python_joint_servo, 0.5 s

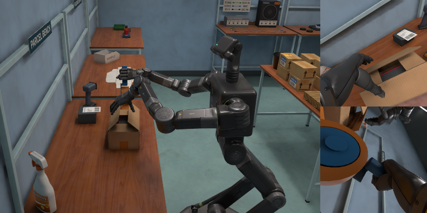R joints 40 51 -3 58 134 -57 -154, 629 -507 280, 100 0 -5, 2 95 31, 0, tips 18 58 109, 21 42 83, 4 33 79, -8 27 70, -20 35 90. L joints 82 -6 -69 70 40 -84 73, 563 -154 209, 0 -21 -98, -100 -2 0, 96, tips 15 12 123, 21 -105 124, 4 -106 126, -12 -107 122, -28 -104 102. Torso joints 292. Base. Camera 447 1496 1012, -5 -90 -42, -100 4 3
right.servo_j([0.698, 0.898, -0.060, 1.014, 2.341, -1.003, -2.687])
right.gripper.move(0.000)
right.move_thumb(0.018, 0.058, 0.109)
right.move_index(0.021, 0.042, 0.083)
right.move_middle(0.004, 0.033, 0.079)
right.move_ring(-0.008, 0.027, 0.070)
right.move_little(-0.020, 0.035, 0.090)
left.servo_j([1.426, -0.100, -1.200, 1.219, 0.698, -1.465, 1.277])
left.gripper.move(0.096)
left.move_thumb(0.015, 0.012, 0.123)
left.move_index(0.021, -0.105, 0.124)
left.move_middle(0.004, -0.106, 0.126)
left.move_ring(-0.012, -0.107, 0.122)
left.move_little(-0.028, -0.104, 0.102)
torso.move(0.292)
base.move(0.000, 0.000, 0.000)

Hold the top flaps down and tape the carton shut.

right.servo_j([0.702, 0.902, -0.066, 1.017, 2.338, -0.999, -2.675])
right.move_thumb(0.020, 0.082, 0.089)
right.move_index(0.020, 0.037, 0.073)
right.move_middle(0.006, 0.032, 0.071)
right.move_ring(-0.008, 0.029, 0.068)
right.move_little(-0.017, 0.030, 0.085)
left.servo_j([1.448, -0.039, -1.391, 1.270, 0.779, -1.346, 1.395])
left.gripper.move(0.063)
left.move_thumb(0.015, -0.010, 0.124)
left.move_index(0.021, -0.083, 0.126)
left.move_middle(0.004, -0.090, 0.125)
left.move_ring(-0.012, -0.084, 0.122)
left.move_little(-0.027, -0.087, 0.109)
